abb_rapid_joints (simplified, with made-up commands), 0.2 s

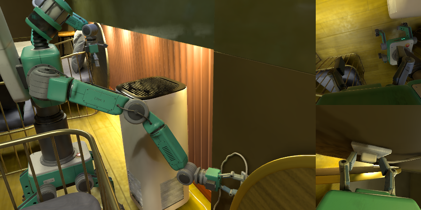R joints 72 22 -13 45 -141 -57 89, 618 -742 484, 64 -77 1, 0 1 100, 60. L joints 170 37 20 133 -46 -60 45, 330 305 801, 0 0 -100, 0 -100 0, 116. Torso joints 33. Base. Camera 43 -1335 1156, 36 85 -38, 91 -42 -6
T_ROB_R: MoveAbsJ [72.1,21.9,-13.4,44.7,-141.4,-57.2,89.1], v10, fine, tool0;
T_ROB_R: g_MoveTo 59.5;
T_ROB_L: MoveAbsJ [170.3,37.5,19.5,133.4,-46.4,-59.6,45.1], v10, fine, tool0;
T_ROB_L: g_MoveTo 116.0;
Set_torso [33.2];
Set_base [0.0,0.0,0.0];

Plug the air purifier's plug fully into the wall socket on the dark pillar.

T_ROB_R: MoveAbsJ [73.0,21.4,-13.7,47.0,-141.6,-58.4,89.9], v50, fine, tool0;
Set_base [0.2,0.0,0.0];
